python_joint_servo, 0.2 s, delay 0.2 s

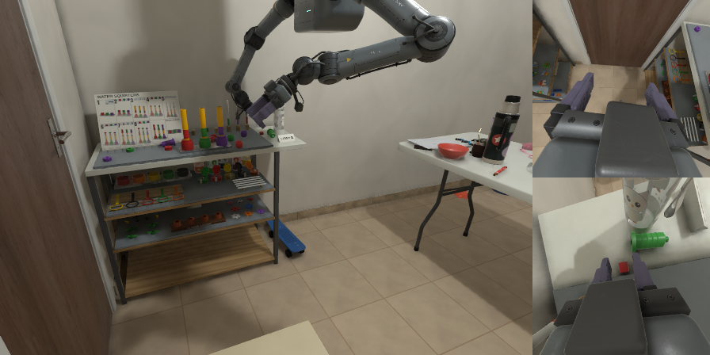R joints 42 55 -104 67 -65 0 -79, 151 -489 882, -58 -4 -81, -6 100 0, 40. L joints -47 43 -2 135 10 -38 36, 357 320 1123, 78 0 -62, 0 -100 0, 94. Torso joints 691. Base. Camera 539 1242 1326, -21 -89 -41, -97 23 0
right.servo_j([0.725, 0.953, -1.821, 1.172, -1.132, 0.008, -1.377])
right.gripper.move(0.040)
left.servo_j([-0.818, 0.742, -0.041, 2.350, 0.179, -0.663, 0.622])
left.gripper.move(0.094)
torso.move(0.691)
base.move(0.000, 0.000, 0.000)

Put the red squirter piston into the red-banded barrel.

right.servo_j([0.722, 0.947, -1.822, 1.162, -1.129, 0.011, -1.381])
right.gripper.move(0.030)
